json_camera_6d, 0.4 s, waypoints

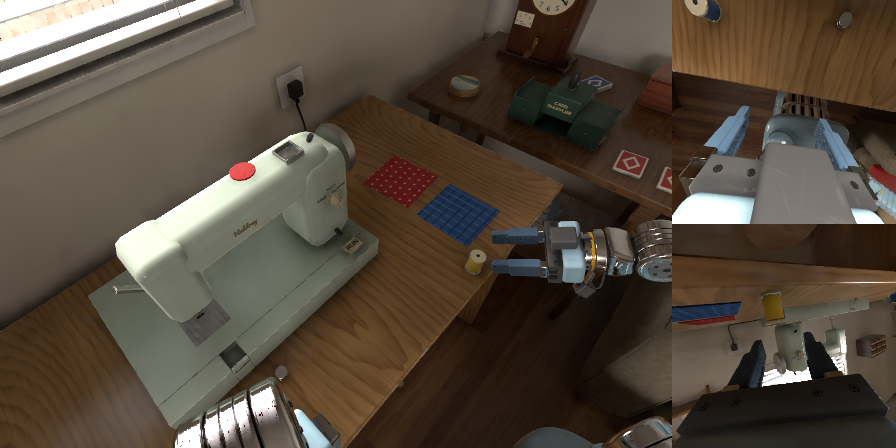R 290 49 657, -89 4 45, -27 76 -60, 54. L -46 290 414, 6 63 77, 70 -57 42, 94. Camera 632, -6 -63 -77
{"right": {"position": [0.290, 0.049, 0.657], "rotation": [0.360, 0.653, 0.667, -0.266, 0.757, -0.597], "gripper": 0.054}, "left": {"position": [-0.046, 0.290, 0.414], "rotation": [-0.709, -0.518, 0.478, 0.703, -0.574, 0.420], "gripper": 0.094}}

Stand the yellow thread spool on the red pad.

{"right": {"position": [0.298, 0.048, 0.668], "rotation": [0.220, 0.641, 0.735, -0.200, 0.767, -0.609], "gripper": 0.054}, "left": {"position": [-0.046, 0.290, 0.414], "rotation": [-0.709, -0.519, 0.477, 0.703, -0.574, 0.420], "gripper": 0.094}}
